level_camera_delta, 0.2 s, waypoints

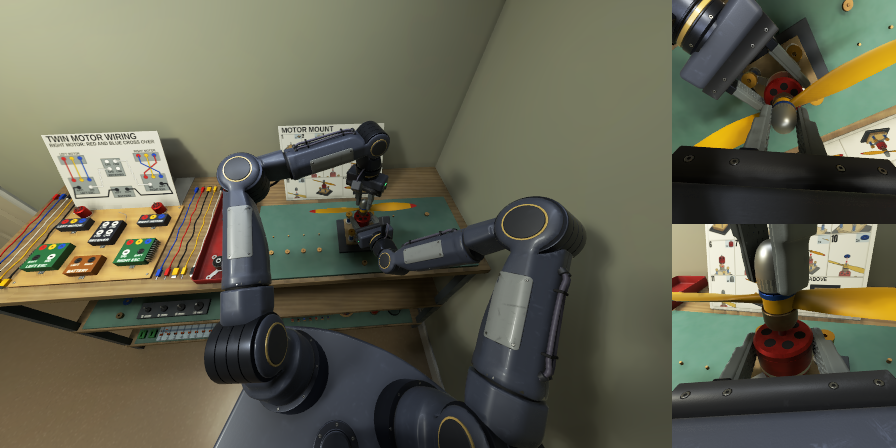R 90 602 500, -32 26 91, 94 0 33, 57. L 89 525 498, 1 100 0, -86 1 50, 26. Base. Head 20 52. Camera 717, 0 79 62, 100 0 0

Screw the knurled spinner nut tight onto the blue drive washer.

R500500500500500500490 L500501501500499501510 E499500
